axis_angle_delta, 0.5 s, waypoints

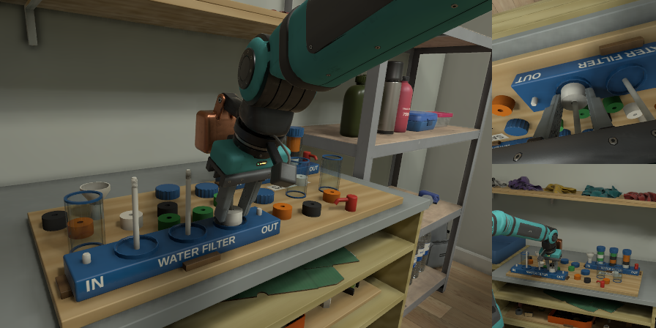R 500 -134 69, 37 -4 -93, 9 100 0, 34. Camera 144 185 267, 70 -67 -25, -68 -73 5

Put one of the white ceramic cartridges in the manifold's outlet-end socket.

position: 0.0 0.0 -0.2; gripper: 2.9
